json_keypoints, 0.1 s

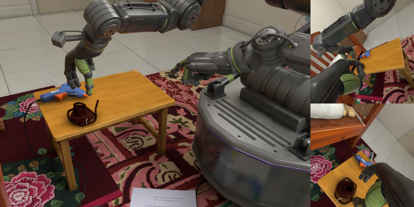R 541 -258 344, -1 5 -100, 26 -96 -5, 48, tips 15 15 125, 24 78 125, 6 78 125, -9 41 66, -21 39 60. L 323 -63 371, 19 -29 -94, -49 80 -35, 0, tips 33 -78 95, 28 -110 121, 5 -40 64, -10 -37 59, -22 -37 55. Camera 727 420 711, -45 -72 -52, -85 52 2
{"right": {"points": [541.2, -263.4, 463.4, 531.7, -225.2, 345.1, 549.4, -290.3, 342.0], "thumb": [15.0, 15.4, 124.6], "index": [24.0, 77.7, 125.2], "middle": [6.5, 78.2, 125.2], "ring": [-9.5, 40.6, 66.1], "little": [-21.2, 38.7, 59.8]}, "left": {"points": [299.6, -28.1, 484.0, 317.9, -54.6, 368.0, 327.7, -70.5, 374.9], "thumb": [33.0, -77.9, 94.7], "index": [28.4, -109.8, 121.5], "middle": [5.4, -40.2, 63.7], "ring": [-9.5, -37.5, 58.7], "little": [-21.6, -37.1, 54.8]}}

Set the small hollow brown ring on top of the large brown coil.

{"right": {"points": [505.8, -261.2, 495.3, 495.8, -222.9, 377.0, 513.4, -288.2, 373.8], "thumb": [15.1, 14.8, 124.6], "index": [24.0, 77.7, 125.1], "middle": [6.4, 78.7, 125.2], "ring": [-9.5, 40.6, 66.2], "little": [-21.1, 38.7, 59.8]}, "left": {"points": [299.7, -28.1, 484.0, 317.9, -54.5, 368.0, 327.7, -70.5, 374.8], "thumb": [32.5, -77.2, 94.4], "index": [28.3, -109.8, 121.5], "middle": [5.4, -40.2, 63.6], "ring": [-9.5, -37.6, 58.6], "little": [-21.4, -37.1, 54.7]}}
